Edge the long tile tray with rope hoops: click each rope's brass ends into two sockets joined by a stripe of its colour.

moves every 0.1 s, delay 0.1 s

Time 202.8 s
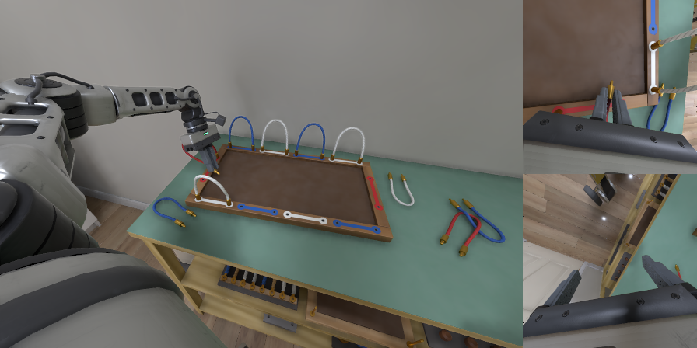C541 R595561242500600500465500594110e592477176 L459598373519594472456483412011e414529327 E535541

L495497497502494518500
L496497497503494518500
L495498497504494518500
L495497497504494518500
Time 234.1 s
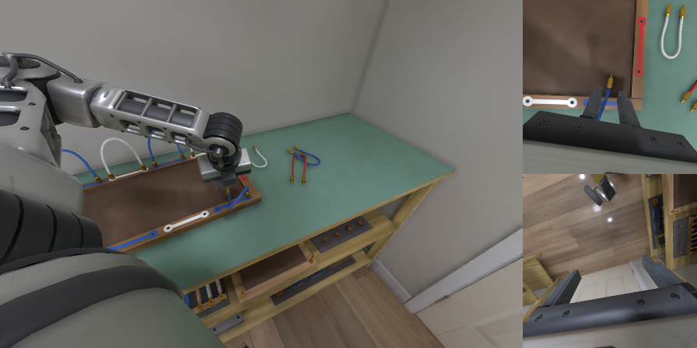C541 R595561242500600500465500594110e592477176 L474591349487591538595500532028e412522326 E535541

L499512505e497508500
L498520508498501499500e499510500
L498525509498502499500
L498523507499502499500
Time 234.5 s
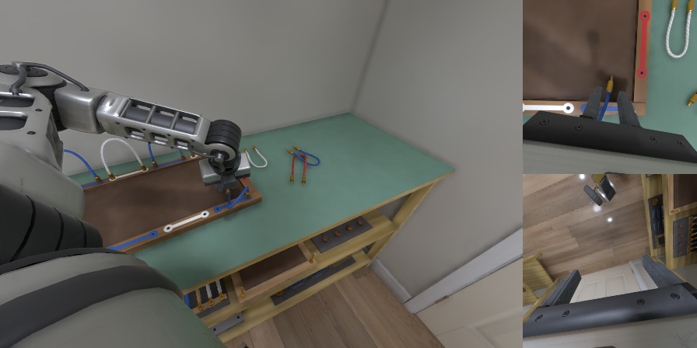C541 R595561242500600500465500594110e592477176 L473599352488593536595500530028e412526326 E535541

L499518504
L500511502
L500506501499500500500
L500503500
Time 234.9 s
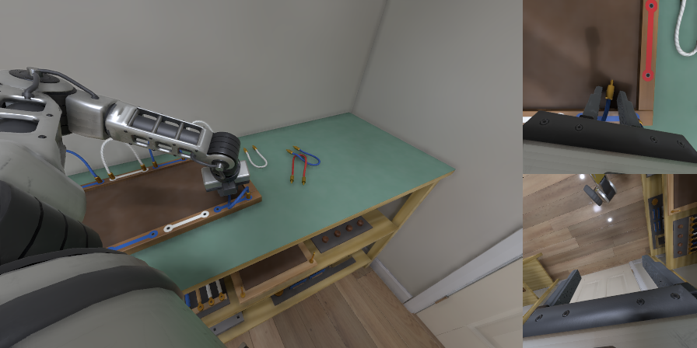C541 R595561242500600500465500594110e592477176 L473605353489593535596500529028e413527327 E535541

hold
hold
hold
L500500500500500500471
hold
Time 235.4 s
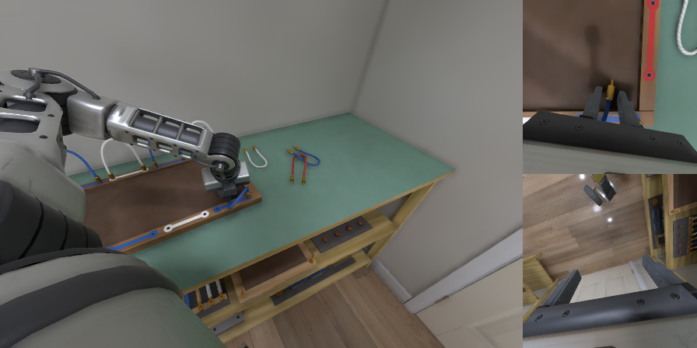C541 R595561242500600500465500594110e592477176 L473605353489593535596500529028e413527327 E535541

hold
hold
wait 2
L500497500499500499500
L500493500496499498500
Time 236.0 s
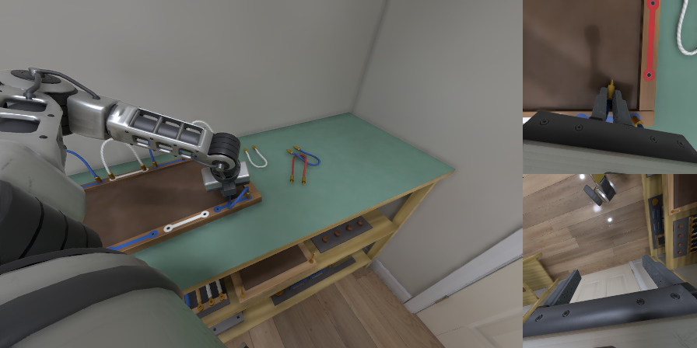C541 R595561242500600500465500594110e592477176 L473605353489593535596500529011e412527327 E535541

L499489499492499496500
L499487498489499495500
L498488496487498493500
L498490493485497492500
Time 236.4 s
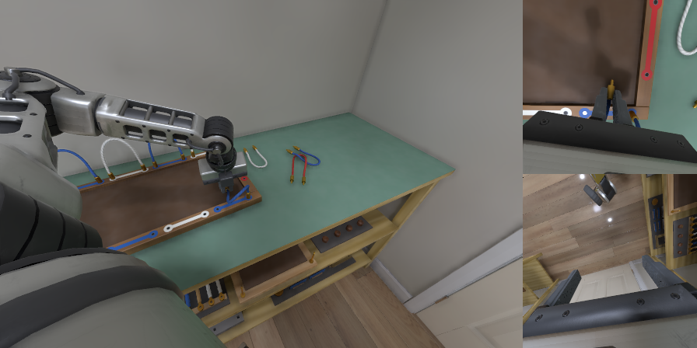C541 R595561242500600500465500594110e592477176 L473600352496598520595497532011e408526323 E535541

L498492491483497492500
L498495490483498492500
L497497490483498492500
L496497489483497493500
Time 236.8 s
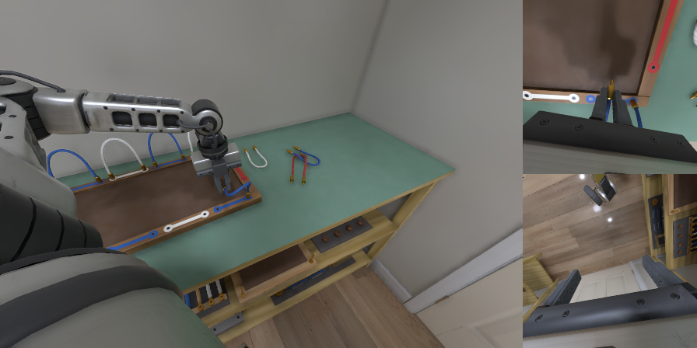C541 R595561242500600500465500594110e592477176 L472597348508600495593494536011e404527320 E535541

L496497489483497493500
L497497490482498493500
L497497490482498493500
L497497489483498493500
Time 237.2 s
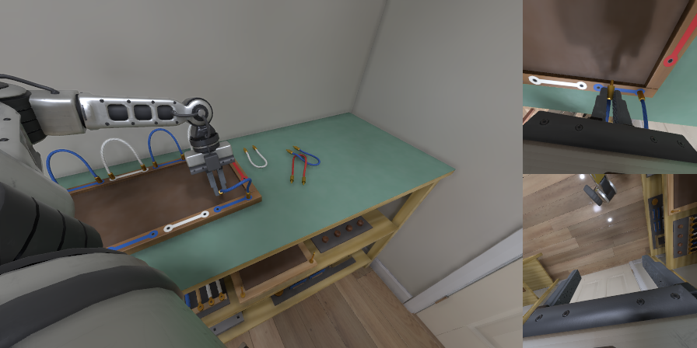C541 R595561242500600500465500594110e592477176 L470596344519593470591495541011e403528319 E535541

L496497489483498493500
L497497489482498494500
L497498490483498494500
L497499491484498495500
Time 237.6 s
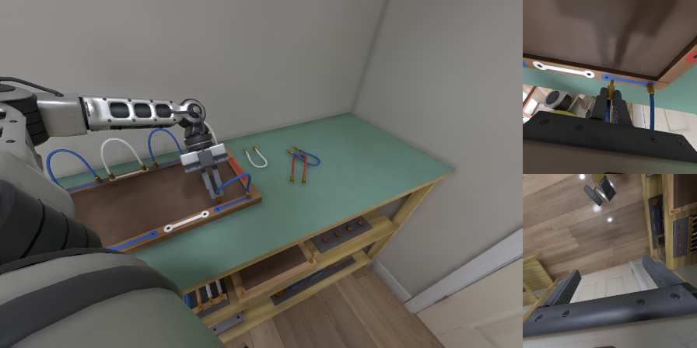C541 R595561242500600500465500594110e592477176 L469595339529580448589497545011e404529320 E535541

L498501494486499495500
L499503496489499496500
L499503498493499498500
L500502499496500499500e503498504
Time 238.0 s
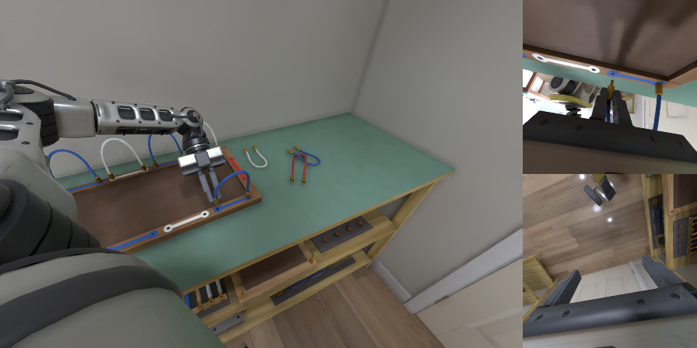C541 R595561242500600500465500594110e592477176 L468595337534569436588500547011e406530322 E535541

Le503498504
L500501500500500500500
hold
hold
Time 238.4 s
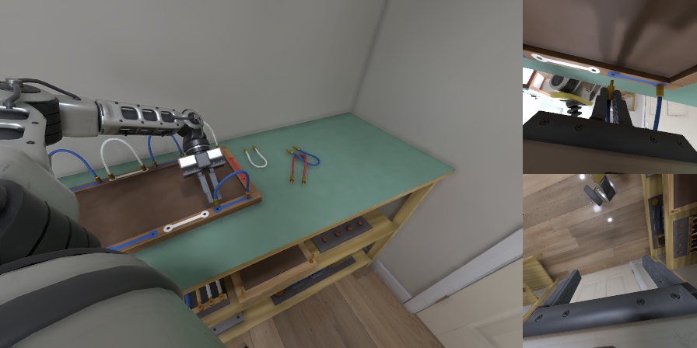C541 R595561242500600500465500594110e592477176 L468596337534568435588500547011e407529322 E535541

L500504500
L500508500
L500509500
L500509501
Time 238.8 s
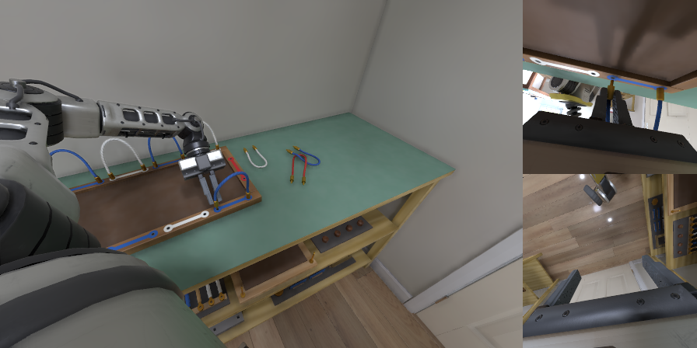C541 R595561242500600500465500594110e592477176 L468598337534568435588500547011e407530323 E535541

L500509500
L499509500501500501500
hold
hold
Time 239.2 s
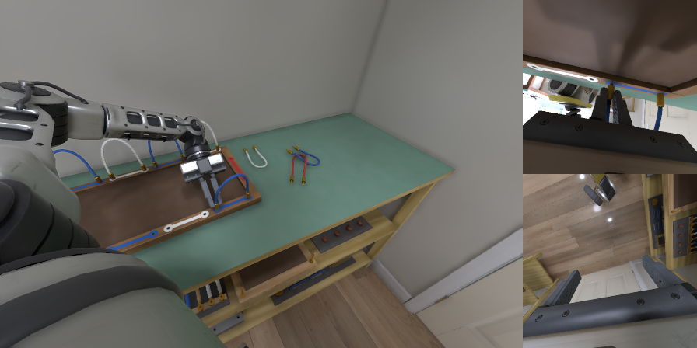C541 R595561242500600500465500594110e592477176 L468600337534568435588500547011e408530324 E535541

hold
L498509499502500502500
L498513498
L497513498502500502500
hold
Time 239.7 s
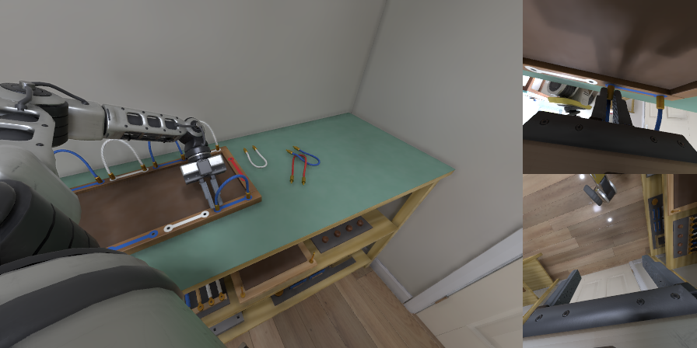C541 R595561242500600500465500594110e592477176 L468602337534569436588500547011e408531324 E535541

hold
L499504499500500501500
L500499500499500500500
L500498500
hold
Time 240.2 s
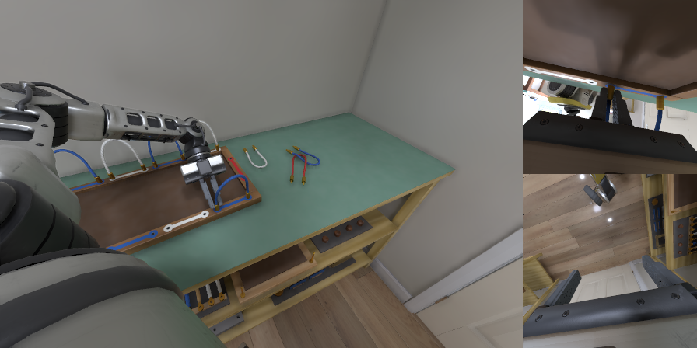C541 R595561242500600500465500594110e592477176 L468602337535568436588500547011e408531323 E535541

hold
L500499500499500500517
L500500500
hold
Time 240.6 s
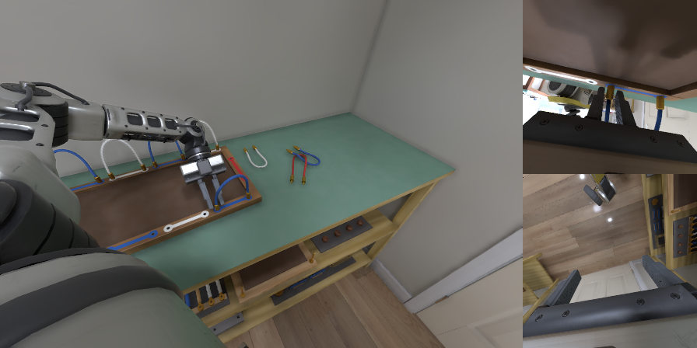C541 R595561242500600500465500594110e592477176 L468601337534568435588500547028e408531324 E535541

hold
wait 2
L499498502
L497495505
L495490510502500500500
